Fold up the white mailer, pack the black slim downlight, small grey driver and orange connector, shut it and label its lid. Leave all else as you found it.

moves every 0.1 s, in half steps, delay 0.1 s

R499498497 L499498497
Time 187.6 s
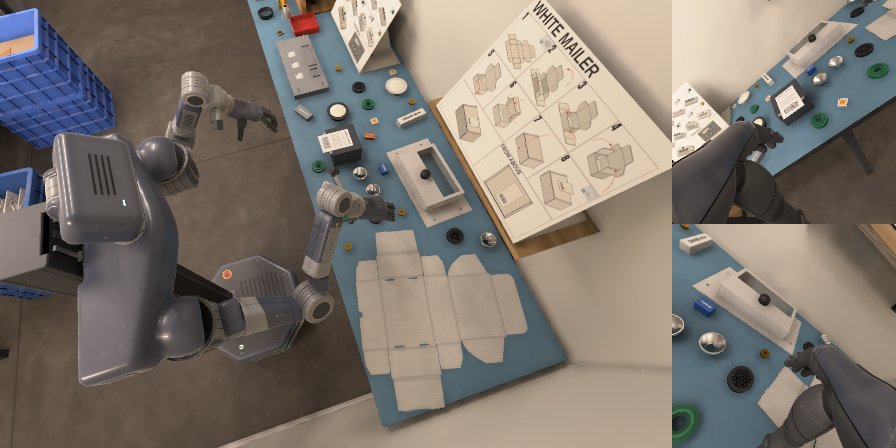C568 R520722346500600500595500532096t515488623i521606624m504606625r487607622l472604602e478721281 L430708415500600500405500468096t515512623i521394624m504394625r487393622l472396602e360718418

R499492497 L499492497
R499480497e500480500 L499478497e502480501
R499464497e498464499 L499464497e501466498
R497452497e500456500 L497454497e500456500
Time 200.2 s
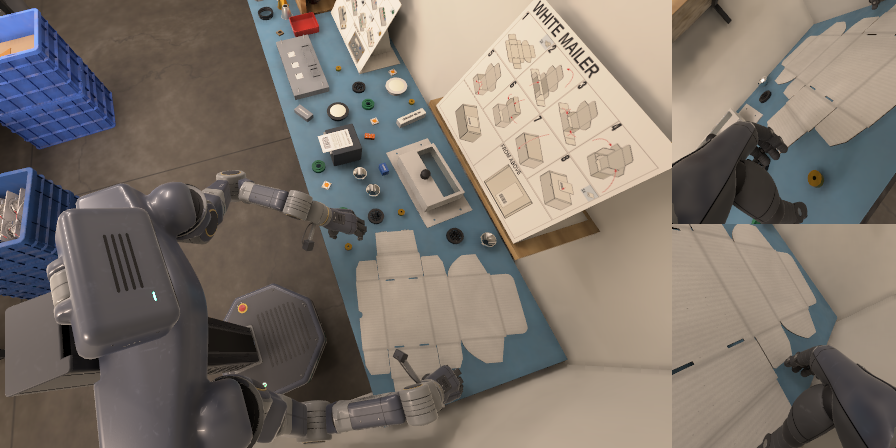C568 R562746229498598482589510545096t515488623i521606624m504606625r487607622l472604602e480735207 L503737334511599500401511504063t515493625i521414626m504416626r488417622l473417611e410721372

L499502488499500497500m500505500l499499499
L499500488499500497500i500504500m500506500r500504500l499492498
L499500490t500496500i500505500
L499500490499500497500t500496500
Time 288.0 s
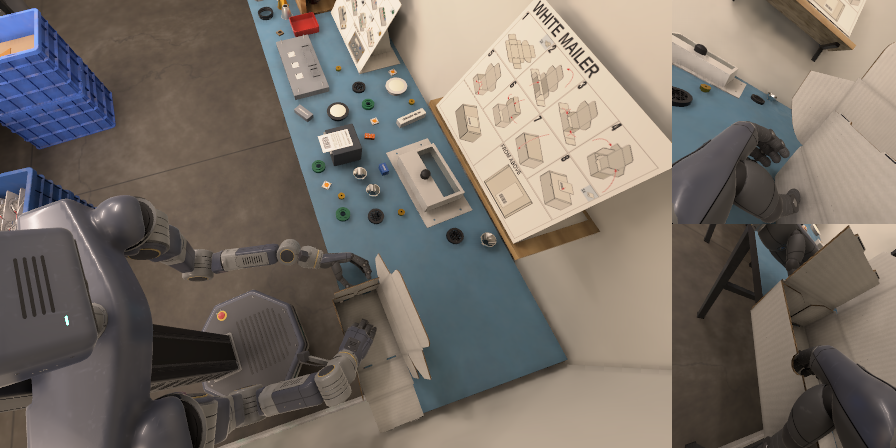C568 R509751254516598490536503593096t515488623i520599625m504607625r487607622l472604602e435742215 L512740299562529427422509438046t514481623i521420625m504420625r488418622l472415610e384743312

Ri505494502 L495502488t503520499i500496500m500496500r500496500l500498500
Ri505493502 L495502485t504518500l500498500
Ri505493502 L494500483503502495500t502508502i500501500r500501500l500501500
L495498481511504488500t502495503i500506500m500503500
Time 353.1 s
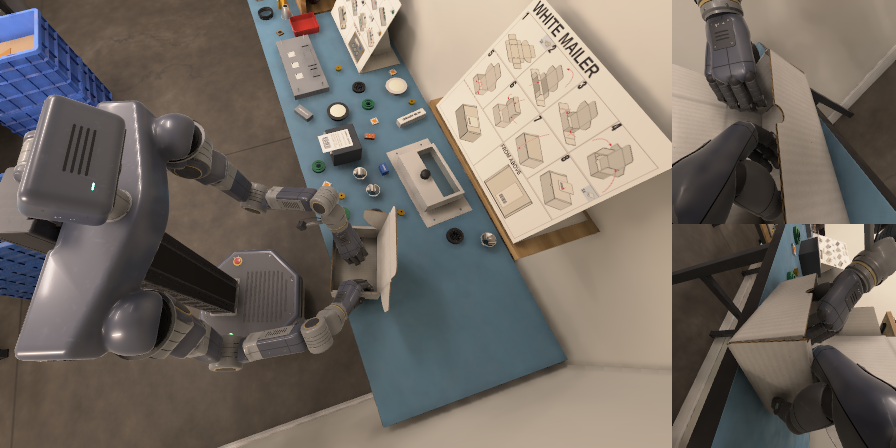C568 R515747289564576503503493600004t517540622i521559624m504560625r487561621l473561609e417740248 L507751326530595512470498595031t515476624i521430625m504430625r488429622l473427609e426738370

R497488504t500531483i499485494m501491497
Rt501532482i499484494r500495499 Li502494501
Rt501533481
Rt501534480i499484493m500491496
Rt501535480i499483493r501494498 Li502495502
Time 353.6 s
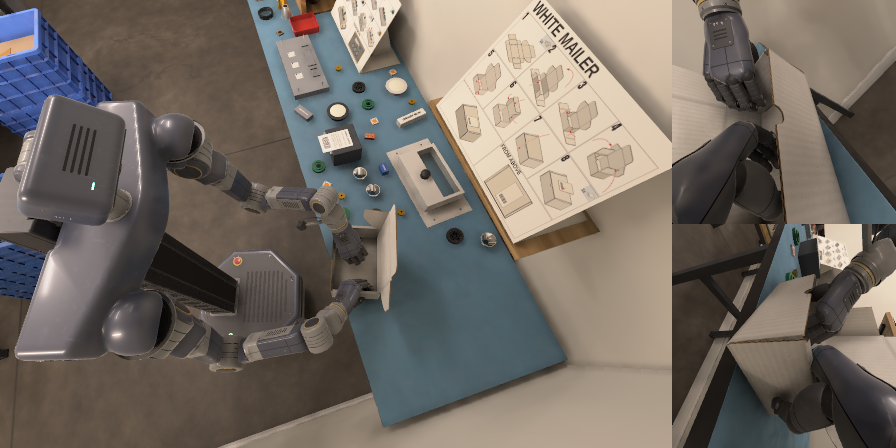C568 R514746289564576503503493600004t517540623i520558625m504559625r487560622l473562609e417740247 L507751326530595512470498595031t515476624i521430625m504430625r488429622l473427609e426738370

hold
R497498504t500530484i500486495m500492497r501495498
R499508504t498523489i500491496m500494497r500496499
R497518504t496516493i500495498m500496498r500497499l500498500
R497522504t496512495i500497499m500498499r500498499l500499500
R498530502t496509497i500498500 Li503495501
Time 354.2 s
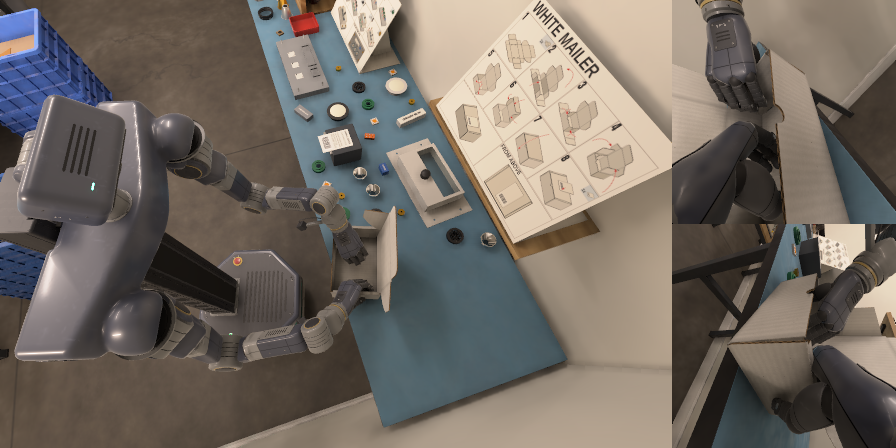C568 R515747289565576503503493600004t516540623i521558625m504559625r487560622l472561609e416741248 L507751326530595512470497595031t515476624i521430626m504430625r488429622l473427609e426738370

R498538502t497508498i500499500m501499500
R500538502t500506498i500499500r500499500
Rt504506498i500497498m500497499
Rt505505499i500497499m500498499l501500500 Li503497501
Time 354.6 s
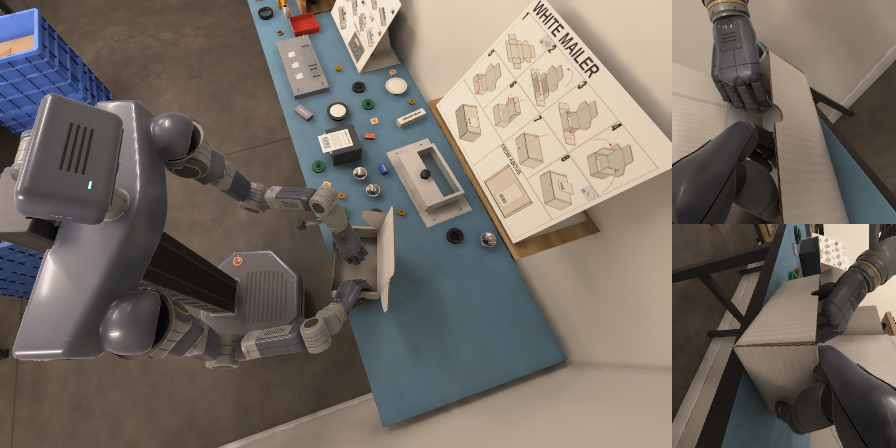C568 R514749289565576504504492600006t510538623i521559625m504560625r487560621l472561609e415741249 L507751327530595512470498595032t515476624i521428626m504430625r488429622l473427609e426738370

Li503498501
hold
Rt504505499
Li503498500
hold
Ri500499500r500499500 Li502499500
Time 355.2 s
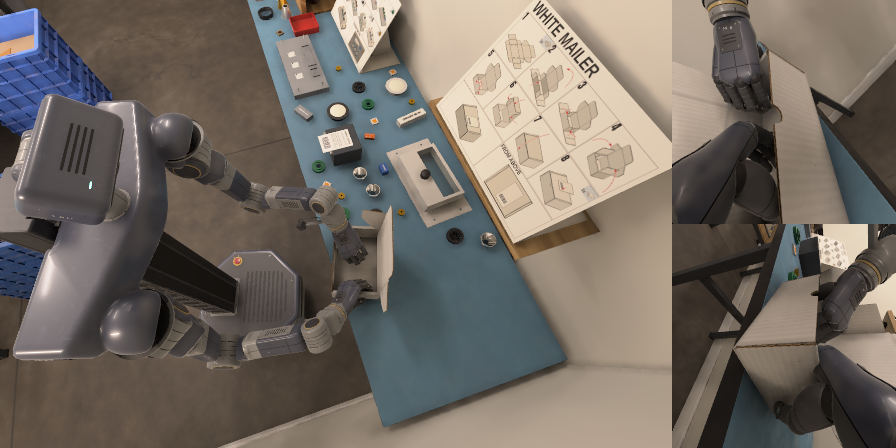C568 R514749289564577504504492600006t512537623i521558625m504559625r487560622l473561609e416741249 L507751327530595512470498595032t515476624i521428625m504430625r488429622l473427609e426738370

R502530500 Li502500501
hold
R502506500500500500500t502503499m500499500
R502516500498500500500t500501500i500500499m500499500 Li502500501
R502524500497500496500t500499500i500501500m500501500r500501500l500501500
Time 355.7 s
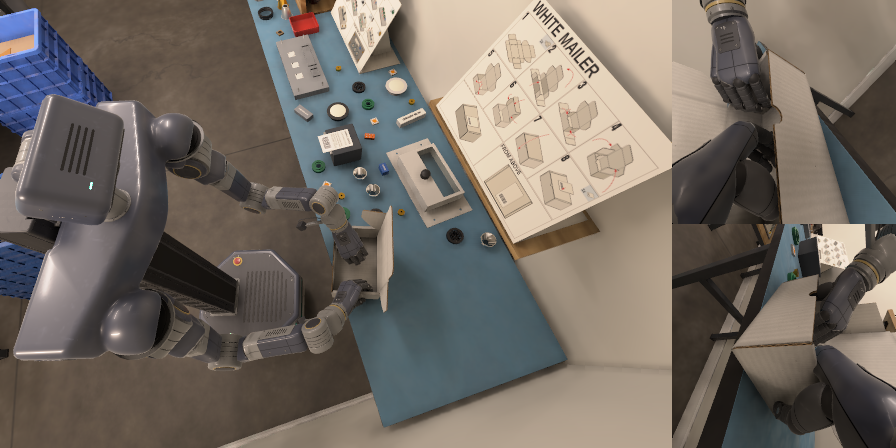C568 R514749289563578504504492600007t513537624i521558625m504559625r487560622l473561609e416741248 L507751326530595512470498595031t515476624i521430625m504430625r488429622l473427609e426739370

Rt499498500i500503500m500503500r500503500l500503500
R498518498t500496500i500504501m500505500r500505500l500505500
R498514498t500493500i500507500m500507500r500507500l500507500 Li502500501
R500510500499498496500t502492500i500507500m500506500r500507500l500507500
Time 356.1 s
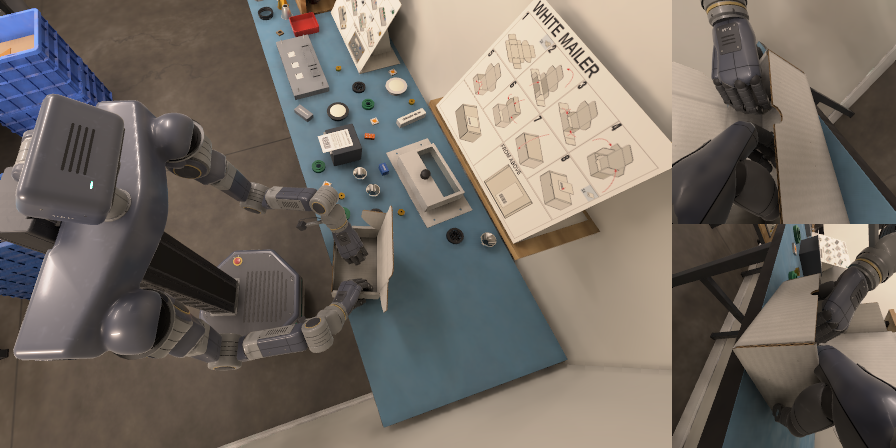C568 R514749289563578503504492600014t512533624i521561625m504563625r487564622l473565609e416741248 L507751326530595512470498595031t515476624i521430626m504430625r488429622l473427609e426738370

R500508500t502494500i500506500m500504500
R498498500t502496500
R498474498m500501500
R498450500
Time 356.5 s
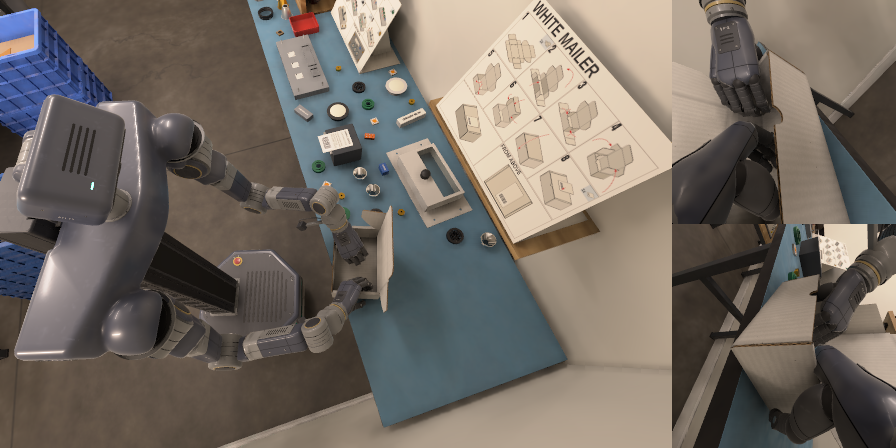C568 R514748289564577504503493600027t514526624i521568625m504568625r487570622l473571609e416741248 L507751326530595512470498595031t515476624i521430626m504430625r488429622l473427609e426738370

R498440500
R500442498504502503500t501495500i500504500m500505500r500504500l500504500
R501450496517504508500
R501458494528508514500t500494500i500506500m500506500r500506500l500506500 Li502499500
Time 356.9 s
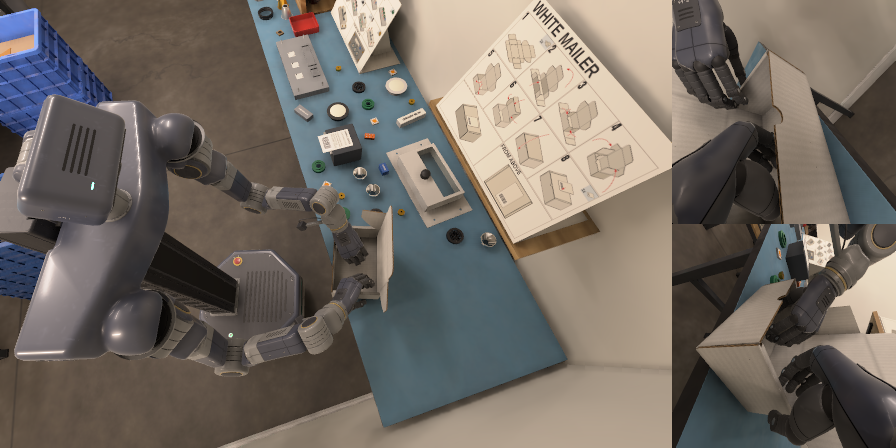C568 R514735289563577505504490599033t515523624i521571625m504571625r487572622l473573609e422739245 L507751326530595512470498595031t515476624i521430626m504430625r488429622l473427609e426738370

R501460490532510516500
R500458488534508517500t500495500i500505500m500505500r500505500l500505500
R500456488534508517500
R500454486532508516500t500494500i500505500m500505500r500505500l500505500
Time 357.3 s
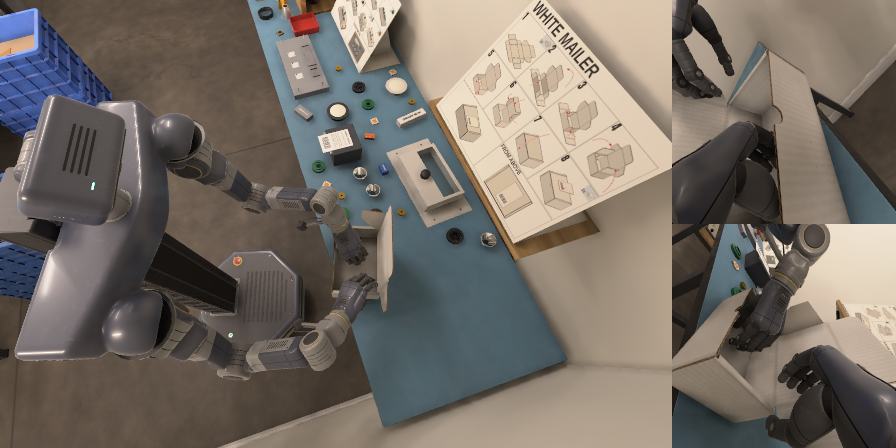C568 R514726287554581521513467593045t515517624i521577625m504577625r487578622l473579609e425737243 L507751326530595512470498595031t515476624i521430625m504430625r488429622l473427609e426738370

R502452484532508516500
R504452484532508516500t500494500i500506500m500505500r500505500l500505500
R506456485532510516500
R510460483532510516500t500495500i500505500m500505500r500505500l500505500
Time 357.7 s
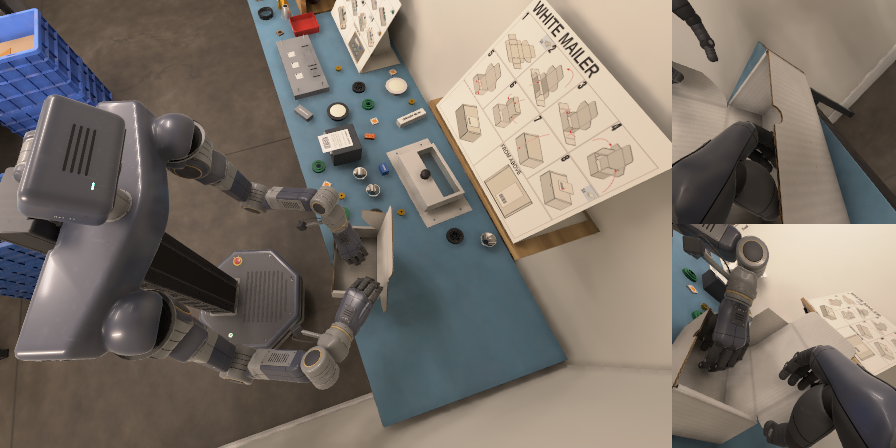C568 R514716284546580538524447581057t515511624i521583625m504582625r487583622l473585609e428736241 L507751326530595512470498595031t515476624i521430625m504430625r488429622l473427609e426738370

R516466484532508516500
R522472487532508514500t500495500i500505500m500505500r500505500
R526478489532510514500m500504500l500503499
R525484491532510516500t500495500i500505500m500505500r500504500l500504499
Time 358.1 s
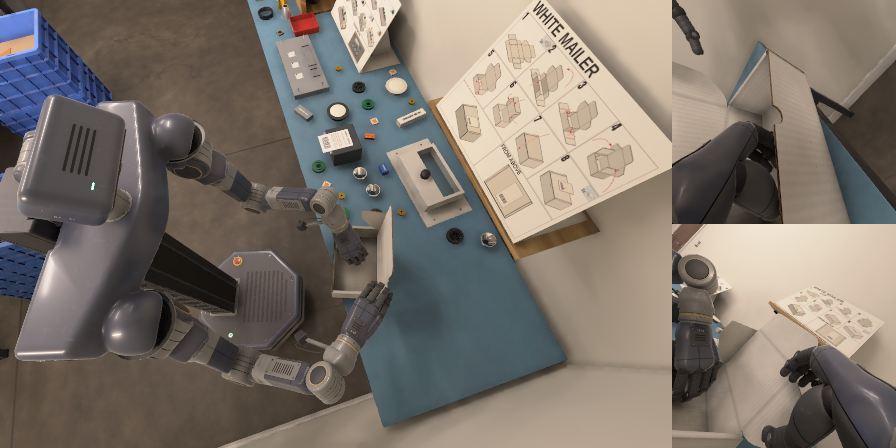C568 R518708281540574555537433564067t515506624i521588625m504588625r487589622l472590609e431735240 L507751326530595512470497595031t515476624i521430625m504430625r488429622l473427609e426738370

R525486491532508516500m500504500r500504500l500504498 Li502499501
R525488493532508516500
R523490495532508516500e498500502
R521488497532510516500e496502503
